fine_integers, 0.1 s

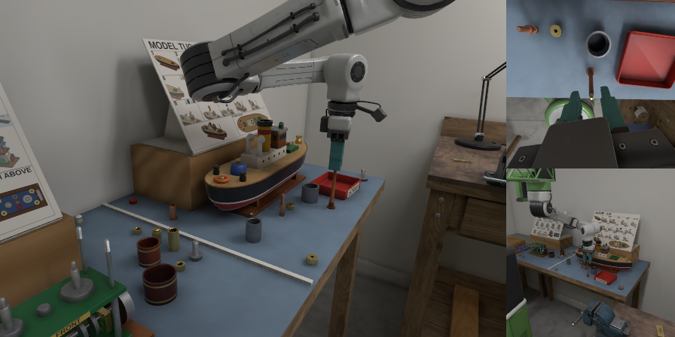R 433 -264 124, 0 0 -100, -1 -100 0, 31. Base. Camera 389 567 376, 29 -90 -32, -95 -31 3
43326,-26376,12438,-31415,177,11,3061,0,0,0

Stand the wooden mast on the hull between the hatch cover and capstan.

43340,-26406,9155,-31424,179,13,3061,-1,4,1
